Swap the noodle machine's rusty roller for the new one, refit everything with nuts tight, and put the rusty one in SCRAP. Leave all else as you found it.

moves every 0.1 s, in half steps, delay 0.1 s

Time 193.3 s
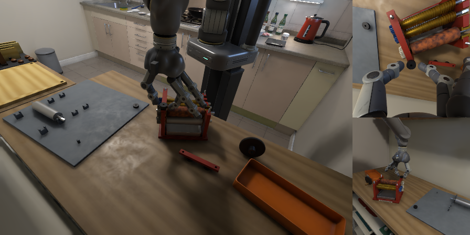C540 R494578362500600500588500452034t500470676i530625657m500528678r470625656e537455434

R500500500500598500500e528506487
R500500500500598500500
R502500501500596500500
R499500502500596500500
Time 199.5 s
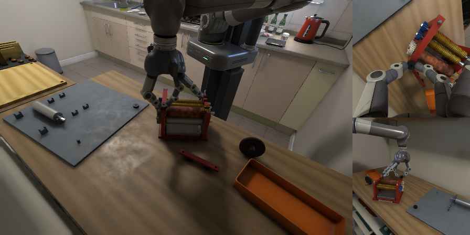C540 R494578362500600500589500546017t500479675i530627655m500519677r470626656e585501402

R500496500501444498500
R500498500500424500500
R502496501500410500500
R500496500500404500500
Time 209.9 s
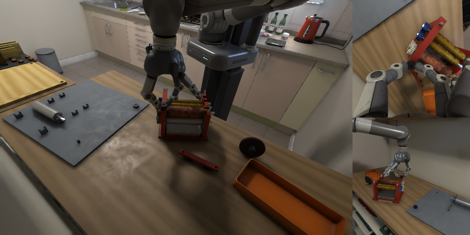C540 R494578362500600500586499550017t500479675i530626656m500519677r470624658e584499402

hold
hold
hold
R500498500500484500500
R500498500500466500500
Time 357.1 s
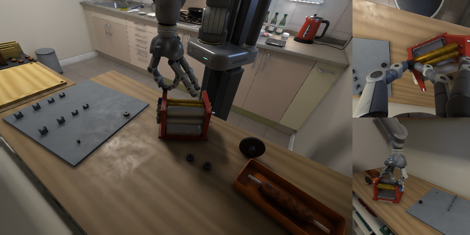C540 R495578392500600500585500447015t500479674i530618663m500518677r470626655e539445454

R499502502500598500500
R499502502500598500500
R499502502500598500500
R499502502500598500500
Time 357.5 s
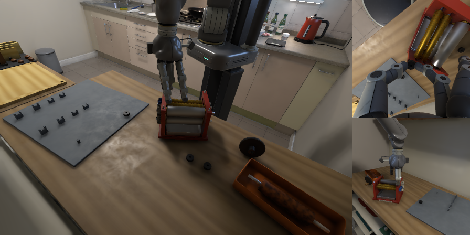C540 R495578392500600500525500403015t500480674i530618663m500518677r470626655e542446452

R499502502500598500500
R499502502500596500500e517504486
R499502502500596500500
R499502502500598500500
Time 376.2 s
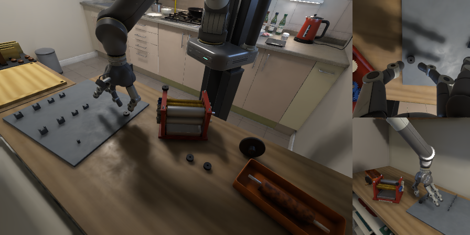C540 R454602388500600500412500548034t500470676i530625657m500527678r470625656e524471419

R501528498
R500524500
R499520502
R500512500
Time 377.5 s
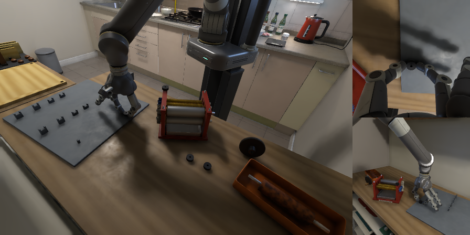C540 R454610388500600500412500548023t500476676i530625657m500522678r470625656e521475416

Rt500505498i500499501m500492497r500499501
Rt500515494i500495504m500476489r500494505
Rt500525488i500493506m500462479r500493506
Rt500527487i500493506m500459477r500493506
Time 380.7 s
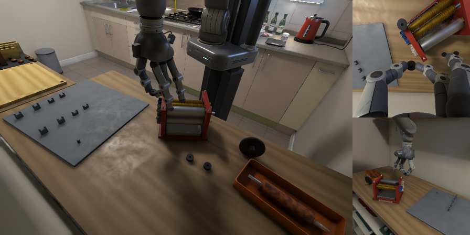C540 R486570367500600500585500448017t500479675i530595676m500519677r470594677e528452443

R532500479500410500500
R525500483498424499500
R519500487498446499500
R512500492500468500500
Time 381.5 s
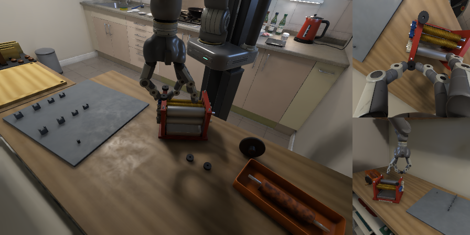C540 R494570362500600500598500519017t500479675i530595676m500519677r470594677e526453443

hold
R500500500
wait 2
Ri500515492r500516491
Ri500517491r500517491
Ri500517490r500517490
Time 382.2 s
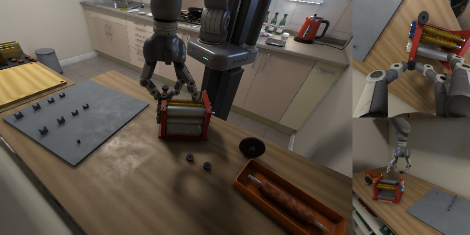C540 R494570362500600500598500519017t500479675i530602673m500519677r470602673e526453443

Ri500516489r500516489
Ri500514489r500514489
Ri500512490r500511490
Rr500506494
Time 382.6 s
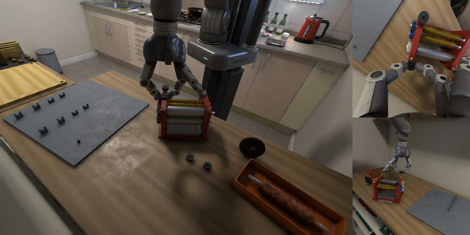C540 R494570362500600500598500519017t500479675i530622660m500519677r470621660e526453443

Ri500505495r500506495
hold
hold
R500506500500486500500
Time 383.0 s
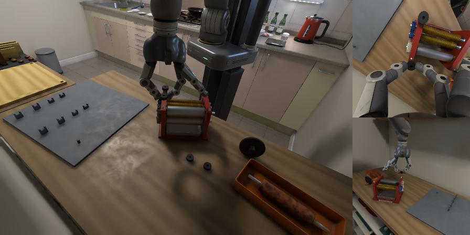C540 R494570362500600500598500519017t500479675i530624658m500519677r470626656e526453443

R499512502500470500500
R498518504500458500500
R501520503500450500500
R499518502500456500500
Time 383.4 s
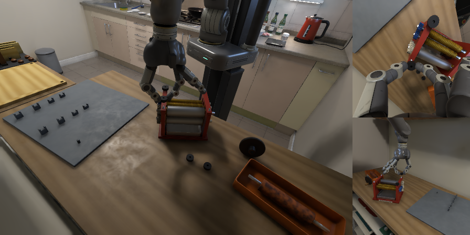C540 R494573363500600500590500543017t500479675i530623658m500519677r470627654e525453443

R499514502500470500500
R499514502500484500500
R500514500
R500512500
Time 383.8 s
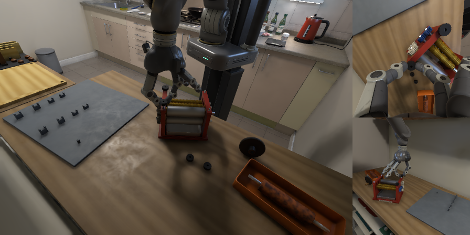C540 R494576363500600500580500560017t500479675i530623658m500519677r470627654e522454442

R502512501500504500500
R502512501500516500500
R503510499501534498500
R503510499501556498500e515502487
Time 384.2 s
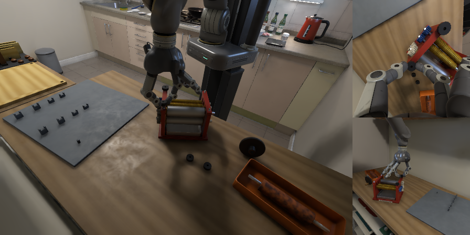C540 R494577363500600500585500553016t500480674i530623658m500520677r470627654e522455442

R503510499500576500500
R503510499500590500500
R500510500500598500500
R498510499501600498500
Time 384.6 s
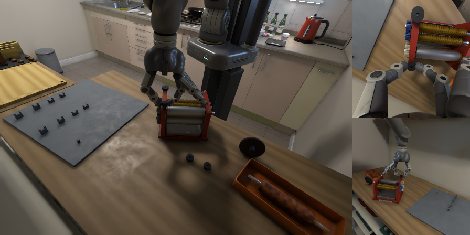C540 R494578363500600499600500496016t500480674i530623658m500520677r470627654e526454440

R500504504503600499500i500505496r500499501
R501500507502600501500
R502502505500602500500i500503497
R502502505500602500500i500500499e527500488
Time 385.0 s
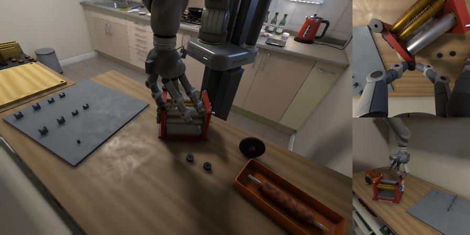C540 R494578363500600500569500428017t500480674i530627655m500520677r470627655e530455438

R500500504502600501500i500499501
R500502504503600499500
R500502504500600500500
R500500504502600501500
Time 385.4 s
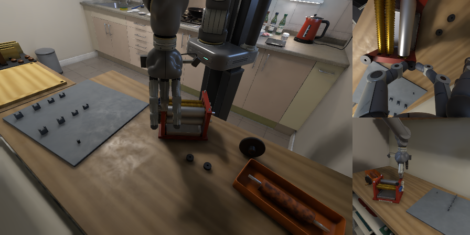C540 R494578363500600499499499400017t500480674i530626655m500520677r470626655e535455435

R500500504503602499500
R500502504501602498500e529506485
R500500504500600500500
R500500504502600501500
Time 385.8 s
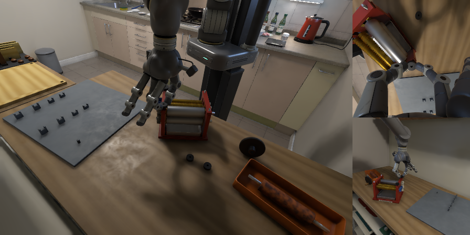C540 R495578362500600499430500429017t500480674i530626656m500520677r470626655e540456432

R500502504503600499500
R500500504501600498500
R500500504501602498500
R500502504501602498500
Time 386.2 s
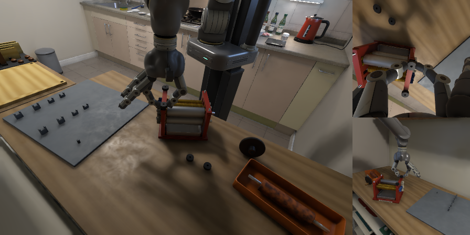C540 R495578362500600499400500497017t500479674i530626656m500520677r470626655e546457429

R498500504500600500500e536516479
R497500505502600501500
R497500505501600498500
R497500505501602498500
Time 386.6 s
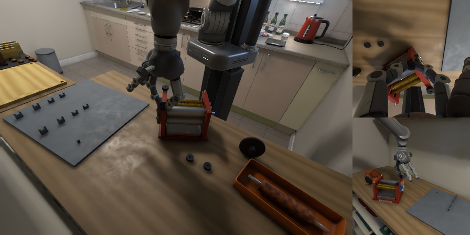C540 R494578362500600500426500567017t500479675i530626656m500519677r470626655e554460425

R499500506500602500500
R500500504500600500500
R498500504500600500500
R497500505500594500500e539532472
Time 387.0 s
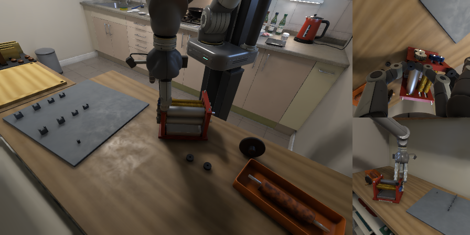C540 R494578362500600500494500600017t500478675i530626656m500518677r470626655e561465421

R497500505500584500500
R498500504500564500500
R498500504500544500500
R498500504500524500500
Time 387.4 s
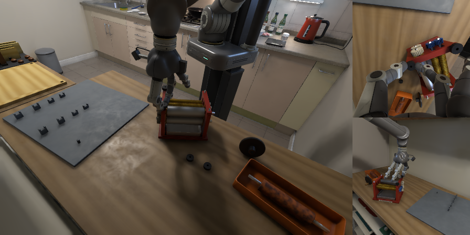C540 R494578363500600500548500588017t500478675i530626656m500518677r470626655e569471416

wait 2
Rt500521491m500468484
R498500504500500500500t500507498m500489496
Rt500499500m500501500
Rt500498500m500502500
Rt500497500m500503500
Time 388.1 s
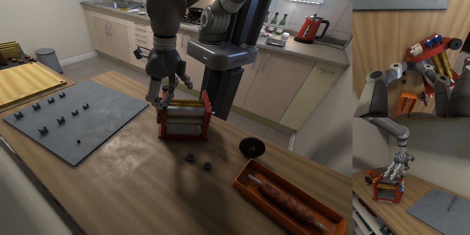C540 R494578363500600500553500585019t500477675i530626656m500519677r470626655e570472415

Rt500497500m500504500
Rt500494500m500507500r500499501
Ri500499501
Rt500497500
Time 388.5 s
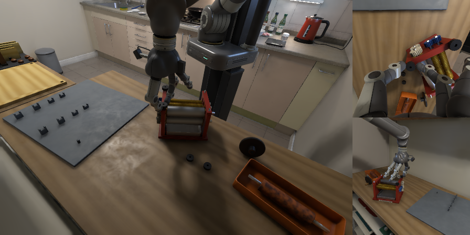C540 R494578363500600500553500585028t500473675i530626656m500524677r470626655e570472415

Rm500502501r500499501
R500500500500498500500
R500498500500484500500
R501496498500468500500
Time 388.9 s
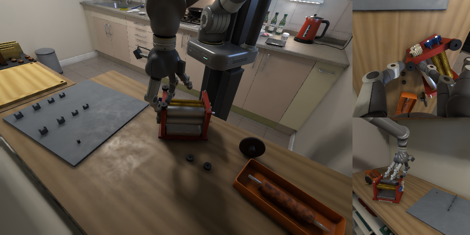C540 R494578363500600500553500585035t500470675i530625656m500528678r470625656e570472415

R501496498500446500500
R502496496500424500500
R501496498500412500500
R500498500500406500500
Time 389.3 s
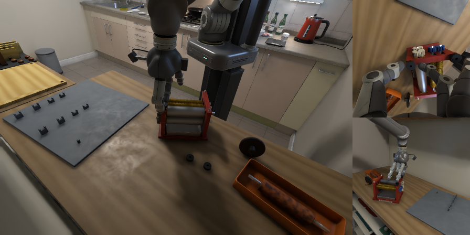C540 R494578362500600500514500599035t500470675i530625656m500528678r470625657e565468418

R500498500500402500500
R500498500500402500500
R500500500500404500500
R500500500500404500500
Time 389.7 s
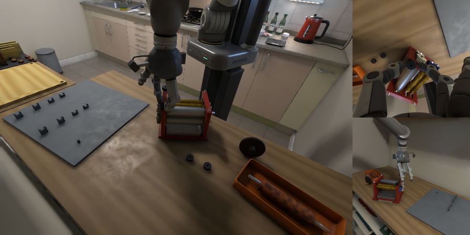C540 R494577362500600500443500582035t500470675i530625656m500528678r470625657e557462424

R500500500501402498500
R499498502499402497500e473490516
R499498502498404499500
R502500501500404500500
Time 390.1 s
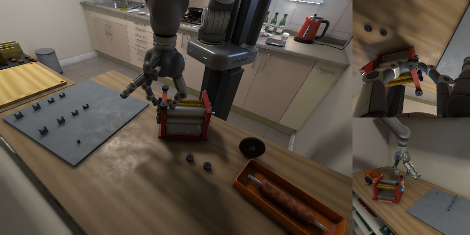C540 R494577362500600500402500520035t500470675i530625656m500528678r470625657e549459428

R500500500500402500500
R498500499500402500500
R499500502500402500500
R500500500500402500500
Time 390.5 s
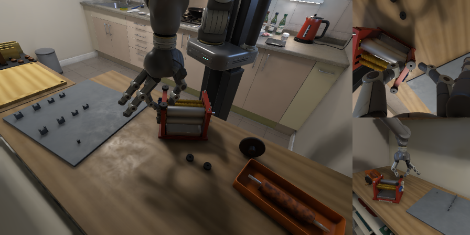C540 R494577362500600500416500446035t500470675i530625656m500528678r470625657e543457431

R500500500500404500500
R500498500500404500500
R501500503500402500500
R499500502500402500500
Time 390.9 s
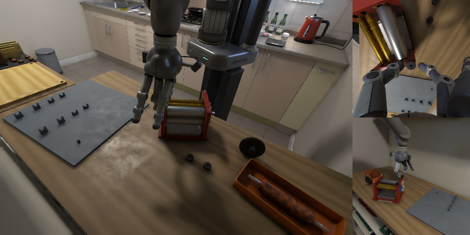C540 R494577362500600500476500403035t500470675i530625656m500528678r470625657e537455434

R500500500500404500500e483498508
R500498500500404500500
R500500500500402500500
R498500499500402500500
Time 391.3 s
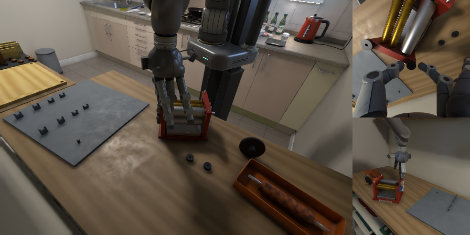C540 R495577362500600500550500413035t500470675i530625656m500528678r470625657e533455437

R498500499500402500500
R500500500500402500500
R500500500500404500500e484502506
R500500500500404500500
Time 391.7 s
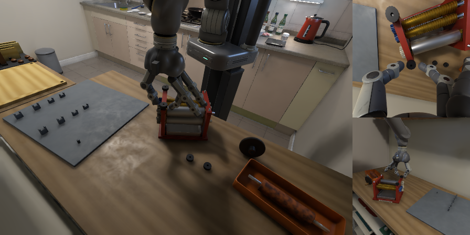C540 R494577362500600500596500473035t500470675i530625656m500528678r470625657e527455439

R500500500500410500500
R499500502500420500500
R499500502500438500500
R500502500500458500500
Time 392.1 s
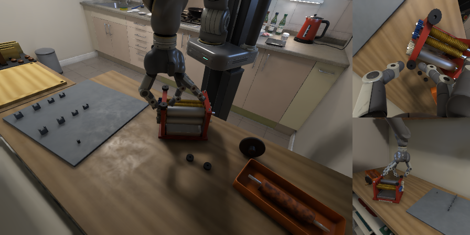C540 R494577362500600500591500541035t500470675i530625656m500528678r470625657e524455441

R501502498500480500500
R500500500
R502498501500500500500
hold
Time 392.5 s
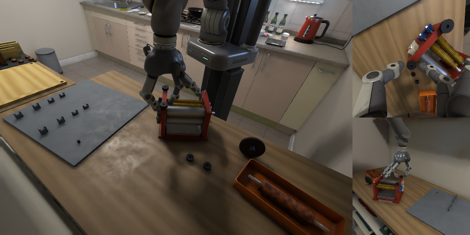C540 R494578362500600500582500558035t500470675i530625656m500528678r470625657e522455441

R500500500t500503501m500495500
Rt500511501m500488500
Rt500511500
Rt500508497i500497502m500489496r500497502
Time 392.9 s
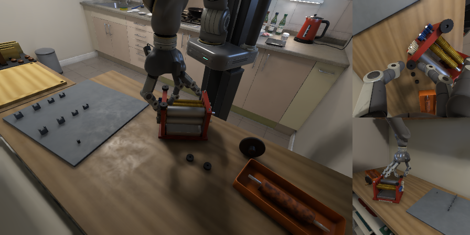C540 R494578362500600500582500558028t500473676i530625656m500524678r470625657e522455441

Rt500515493i500493506m500475488r500493506
Rt500525487i500493506m500461478r500493506
Rt500527487i500492506m500459477r500492506
Rt500527487i500492506r500492506
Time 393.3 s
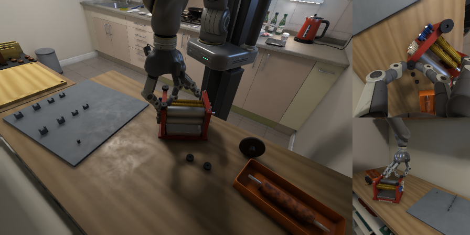C540 R495578362500600500582500558019t500478675i530620661m500520677r470620661e522455441

Rt500526488i500492506m500459478r500492506
Ri500492505r500492505
Ri500492505r500492505
Ri500492505r500492505
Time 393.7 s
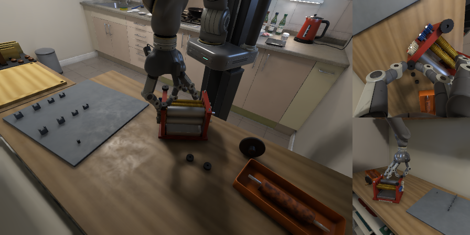C540 R494578362500600500582500558017t500478675i530610668m500519677r470610668e522455441

Ri500492505r500492505
R500496500i500492504r500492504
hold
Ri500495502r500496502
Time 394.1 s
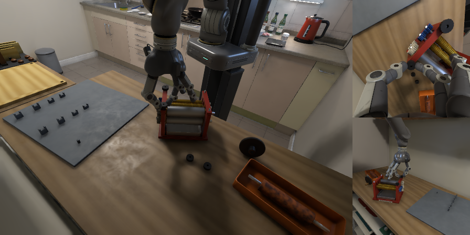C540 R495578362500600500582500558017t500478675i530601674m500519677r470600674e522455441

Ri500496502r500496501
hold
hold
Ri500515491r500514493
Ri500517491r500517491
